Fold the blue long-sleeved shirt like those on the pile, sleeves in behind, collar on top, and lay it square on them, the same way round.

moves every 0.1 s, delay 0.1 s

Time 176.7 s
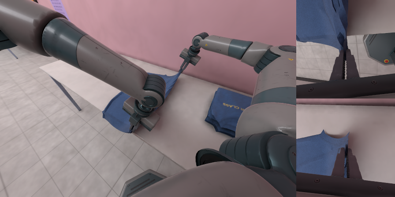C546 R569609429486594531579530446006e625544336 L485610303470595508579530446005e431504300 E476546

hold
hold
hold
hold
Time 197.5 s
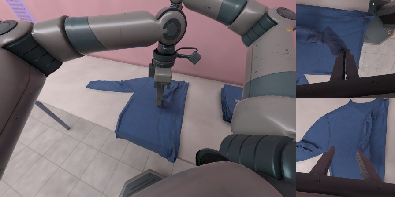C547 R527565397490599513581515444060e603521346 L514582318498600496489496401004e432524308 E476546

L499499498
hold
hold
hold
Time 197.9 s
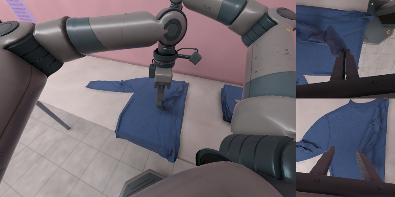C547 R527565397490599513581515444060e603521346 L514582318498600495489495401004e432524308 E476546

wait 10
L500504493500502500500
L502510487500504500500
L503518479499506500500
L504524474499508500500
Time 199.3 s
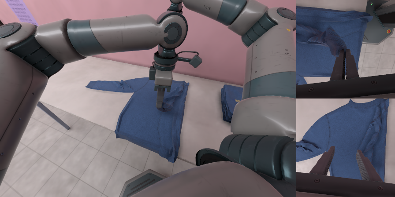C547 R527565397490599513581515444060e603521346 L515585315498600495485495401004e432526309 E476546

L504528472498508500500
L503530471498508500500
L502531473498508500500
L501533474499507500500e502518504
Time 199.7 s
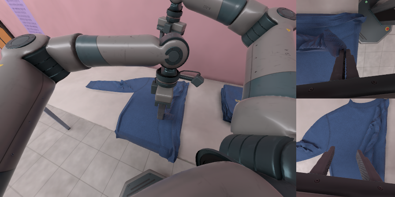C547 R527565397490599513581515444060e603521346 L516595306497600493476493403004e433532310 E476546

L499534476499506499500
L497535478499505499500
L496535480499505499500
L495536482500504500500
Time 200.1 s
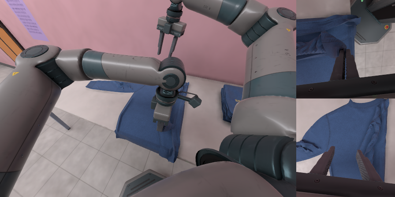C547 R527564397490599513581515444060e603521346 L515608298497600492470492405004e433539312 E476546

L495536483500504500500
L495537484500503500500
L494538485500503500500
L494537487
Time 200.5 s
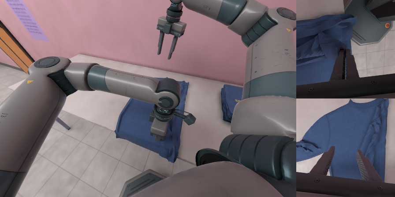C547 R527564397490599513581515444060e603521346 L514619294497600493466492406004e433545312 E476546

L495531489
L496523492
L498513495
hold
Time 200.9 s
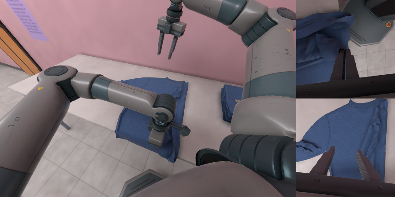C547 R527564397490599513581515444060e603521346 L512629291497600493465492407004e433552313 E476546

hold
hold
L499499499500500499536
hold
hold
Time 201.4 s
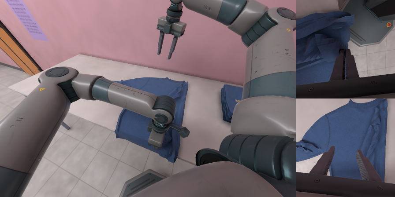C547 R527564397490599513581515444060e603521346 L512630290497600493465492407022e432553313 E476546

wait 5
L500500499
hold
hold
R496504501500499500490 L500489499
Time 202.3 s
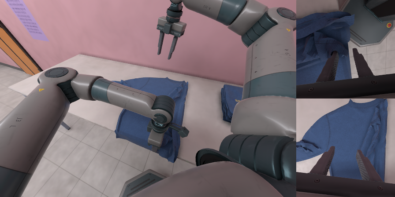C547 R527564397490599513581515444060e603521346 L512631291497600493465492407040e432553313 E476546

R492509505500497499500 L499477499500499501500
R485517511500495498500 L497462500500497501500
R479523516500494498500 L494455501500494501500
R474529521500495497500 L489458504501490500500
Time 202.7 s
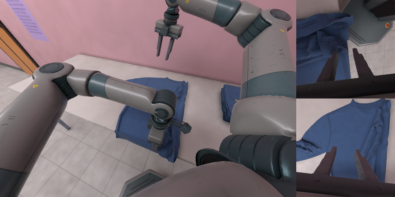C547 R523570401491599512584514448050e598522348 L512620291497600493468492406040e431546312 E476546

R472532525500496497500 L483467507501485500500
R473530526500497497500 L478477510502481501500
R476526524500498497500 L474483511502479501500
R479522522 L473488512502479501500
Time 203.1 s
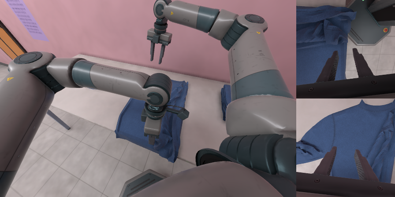C547 R514580409495599510587510451050e586526354 L505611294498600494487494401040e424539310 E476546

R481520520501499498500 L472490512502478501500
R482519519501499498500 L472492513502478501500
R483519518501499498500e470508509 L472493513502478501500
R484519518501499498500e470507508 L472495513502478500500
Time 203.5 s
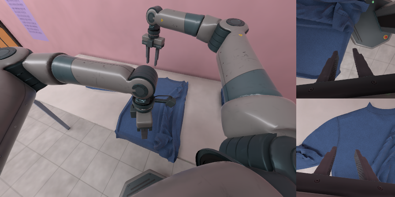C547 R508588417497599510588508452050e577529357 L496608299498600496514496401040e413536307 E476546

R484520518501499498500 L472496513502478500500
R484521517501498498500 L472497512502478500500
R484523517501498498500 L472499512501478501500
R484524517501498498500 L472501512501478501500
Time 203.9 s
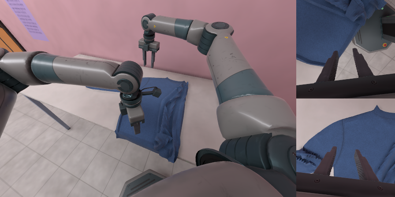C547 R502595423499599511589506454050e567532360 L487607304499600497539498408040e403535302 E476546

R485525517501498498500 L472504512501478500500
R485525516501498498500 L473507512501478500500
R485525515501498498500 L472509512501478500500
R485525515502497498500 L473512512501478501500
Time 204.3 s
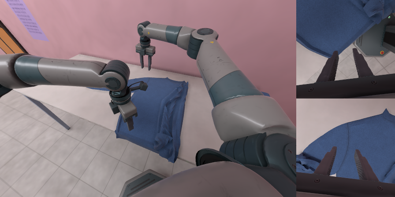C547 R497604429501599511590504456050e557538361 L477610308500600498562498421040e394536298 E476546

R487526515502497498500 L472514512502478500500e478507487
R487526514502497498500 L473517512502478500500
R487527513501497498500 L472519512501478500500
R488527512502497498500 L473521511501478500500
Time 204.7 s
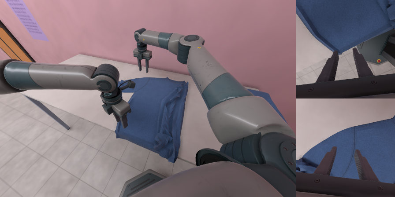C547 R493614435503599512591502460050e546544362 L468615313500600499580500440040e387539294 E476546

R489527511502497498500 L473522511501479500500
R492522509502498498500 L478519509501482500500
R494516506501498498500 L483515507501486500500
R497508503501499499500 L490509504
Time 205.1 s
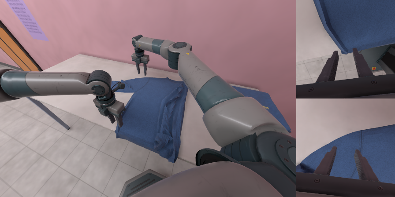C547 R490622439505599513593500462050e537550361 L460622316500600500592500460040e381543290 E476546

hold
hold
R501499498
hold
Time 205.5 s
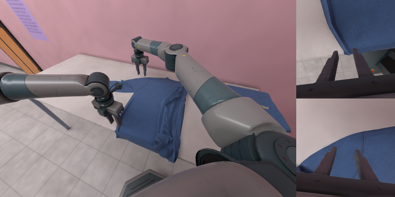C547 R489623439506599514593500463050e536551360 L459623317500600500593500463040e380544290 E476546

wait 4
R500498497
hold
hold
hold
R501502499 L501503498
R501507499 L502507497
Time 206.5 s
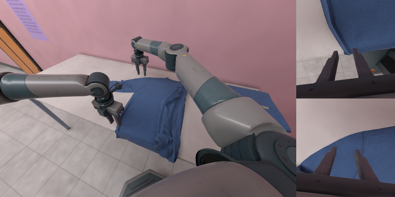C547 R489623439506599514593500463050e536550361 L459623317500600500593500462040e380544290 E476546

R502512500 L502512496
R502516500499500500500 L502515496
R502518500 L502518497
R501519499 L501519497
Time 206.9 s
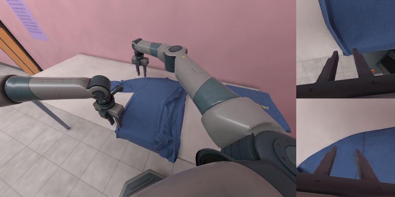C547 R490628440505599513593500463050e534554360 L460628316500600500593500462040e380548290 E476546

R501518498 L501520498
R501518498 L500519498
R501515498 L501515499
R501510498 L500511499
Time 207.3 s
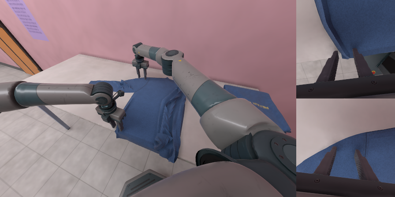C547 R490635440506599513593500463050e532558360 L460635316500600500593500462040e381553291 E476546

R501505497 L500506499
R501502497
hold
hold
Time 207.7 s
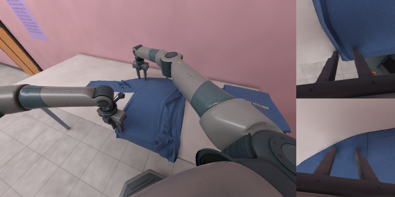C546 R490636440505599513593500463050e532559360 L460637316500600500593500462040e381554291 E476546

R503502496500500500490 L502501498500500500460
R505502495500500500490 L503501498
R508502495500500500490 L505501497
R509502495500500500490 L505501497e505499504
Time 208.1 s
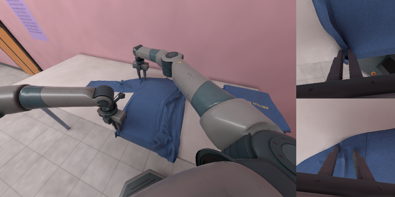C546 R490636440505599513593500463040e534559360 L461637316500600500593500462004e381554291 E476546

R509502496500500500490 L506501496
R509502496500500500490 L506501496
R508502495500500500490 L506501496
R509502495500500500490 L505501497
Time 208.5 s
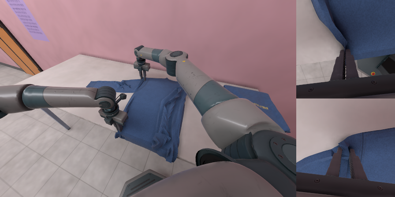C546 R493637439505599513593501463010e540558362 L462637315500600500593500462003e383554293 E476546

R506502496500500499495 L504501498
R505502497500500499495
hold
hold
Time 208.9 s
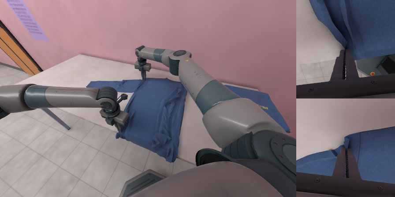C546 R494637438505599513593500463003e542557362 L464637315500600500593500462003e384554293 E476546

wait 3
R503495498500500500500 L501497498500500501500
R504487498500500501500 L501493498
R507476497501500502500 L502488498500500503500
R509468495501500504500 L503483498500500504500
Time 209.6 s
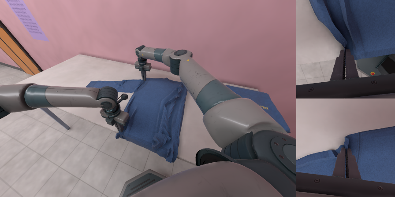C547 R495635438504599513593501463003e545555362 L464636314499600500593501462003e385552293 E476546

R512464493502500505500 L504481497500500505500
R514464492502500506500 L505481496501500506500
R516467492502500506500 L507482496501500507500
R519469491502500507500 L508484496501500508500
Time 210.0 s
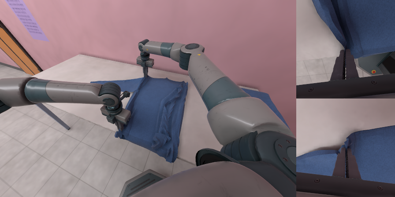C547 R499624436499599516593507463003e559548362 L465630314493600501592507462003e389547297 E476546

R522471490503500507500 L510485495500499508500
R524473489503500508500 L510486494500499509500
R526477488503500508500 L512488494501499509500
R527480487503500509500 L512489494501500510500
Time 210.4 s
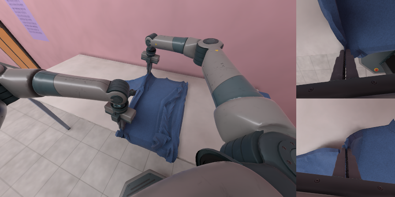C547 R506614433490598520592516463003e576544360 L468625312483599501592516463003e399541302 E476546

R529487486503500509500 L513493493501500510500
R531493486503500509500 L513495493501500510500
R532497486503500509500e550505482 L513498493501499510500
R532500486503500509500 L513500493502499510500
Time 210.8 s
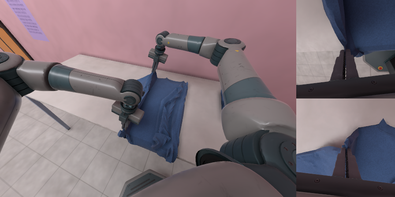C547 R516611429480595523589527464003e595545355 L473623310472596502589527464003e412538306 E476546

R531501486503500508500 L513500493502499510500
R531503485503500508500 L513500493501499509500e538496509
R531505486503500508500 L512501494501499509500e536497508
R531508486503500508500 L511503494501499508500e535498506
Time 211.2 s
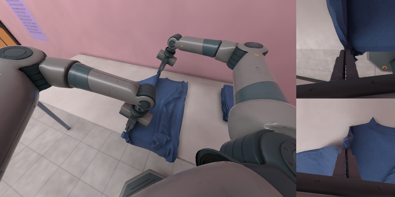C547 R526611425472592527587536465003e607546349 L477623309462592503586537465003e421536309 E476546

R529513487502500507500 L510505494501499508500e532503506
R527518488502500507500 L509506495501499507500e528506505
R523522489502500506500 L508508495501499507500e529506504
R521525489503500506500 L507510496501499507500e526508504
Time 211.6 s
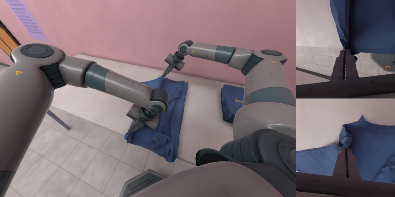C547 R537616421463588530582546467003e622552339 L481625307453588503583546467003e435537311 E476546

R519527491503500507500 L506510496502499508500e529507503
R517527492503500508500 L506510496502499508500
R513524494502500507500 L504509497501499507500
R509518495502500505500 L503507498501500505500
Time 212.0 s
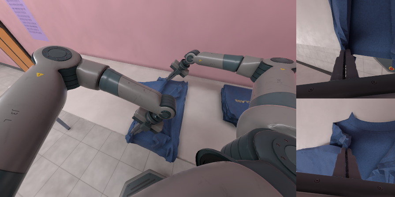C547 R544625418456584533578553468003e630556333 L483628306445583504578554469003e444538312 E476546

L501504498
R501504497 L500502498
hold
hold
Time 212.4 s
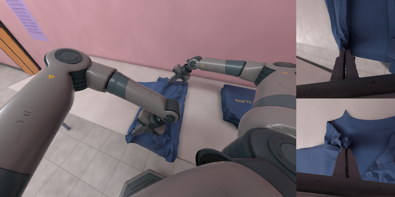C547 R545629418454582534577556469003e631557331 L483630306442581505577556469003e446539313 E476546

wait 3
R499498499 L499499499500499501500
hold
hold
R499499499 L500499499500500500500
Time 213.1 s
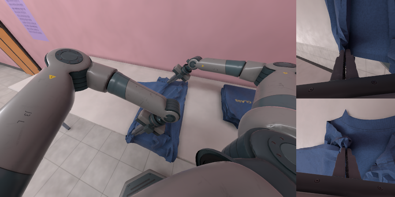C547 R545629418454582534577556469003e631557331 L483630306442581504576557469003e447539313 E476546

hold
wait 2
R499498499500500500528 L499499498500500500529
hold
hold
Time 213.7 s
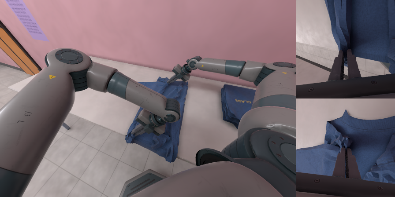C547 R545629418454582534577556469003e631557331 L484630306442581504577557469024e446539313 E476546

hold
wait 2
R504490496 L503490499500500499513
R508480493500500498500 L506479500499500498500
R511466491499500496500 L508464502498500495500
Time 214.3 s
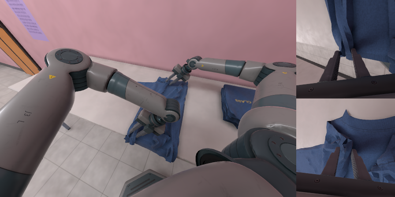C547 R546628417454582534577556469031e632557330 L484628306442581504577556469046e446538312 E476546

R511458490498499494500e502484498 L506456506498501491500e490486496
R507456491496499492500 L498454513498501487500e465461490
R503459491495499491500 L490457520498502484500e452458486
R499464490495500490500 L482463526498502482500e441467484
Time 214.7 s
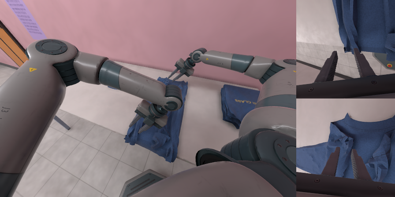C547 R549615415459586531581550468031e632552330 L485615309451587502582547467045e435527310 E476546

R498466490495500490500 L478469530498502482500e435485484
R497468490494499491500 L475476536499502484500
R496469490494499491500 L473482541500502486500
R494472490495499492500 L472487544501501489500
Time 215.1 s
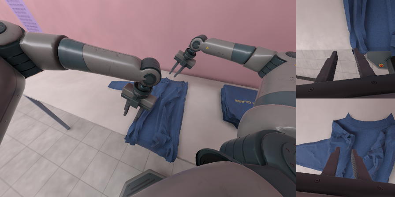C547 R549604412469592525586538466031e628546334 L478604320470595501589528464045e415523304 E476546

R494475491496500493500 L472489546501501491500
R493478492496500493500 L472492546501501492500
R493479492496500494500 L473493547501501493500
R492479492496499494500 L472494548502500493500
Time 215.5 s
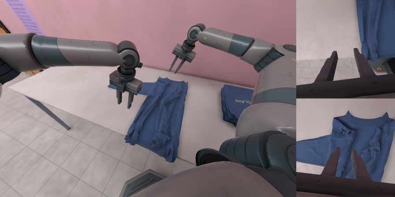C547 R547596409477595520589529464031e623542338 L469601336481598502591518463045e403527301 E476546

R492480492496499495500 L472495547502500494500
R493478491497499495500 L472497547502500494500e490510498
R494478490497500494500 L471498547502501494500e494510500
R495476489497500494500 L471501547502500494500e496512501
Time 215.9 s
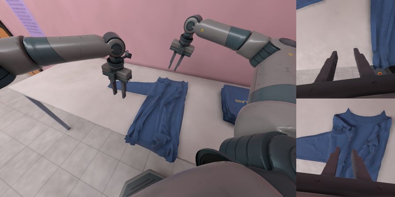C547 R545590407482597516590523464031e620539340 L461600351488599502592512463045e400530300 E476546

R495476488496500495500 L471505546503500494500e497520503
R494475488496500495500 L471510545503500494500e499526505
R495475488496500495500 L471514545503500495500e503526506
R495475488496500495500 L472517544503500495500e508525509
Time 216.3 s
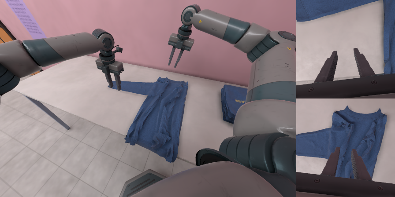C547 R543581403489599512592515463031e614533343 L450602369497600504593505463045e398538301 E476546

R495476487496499496500 L473519542503500496500e511520508
R496479489497499497500 L478517534503500496500e511517508
R497484491498500498500 L483514525e512514508
R499490494 L490507514
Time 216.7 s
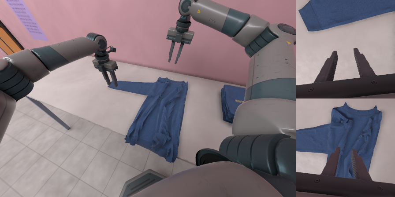C547 R542574400493599508592510463031e611530344 L442608382502600506593501463045e400542302 E476546

hold
hold
hold
hold
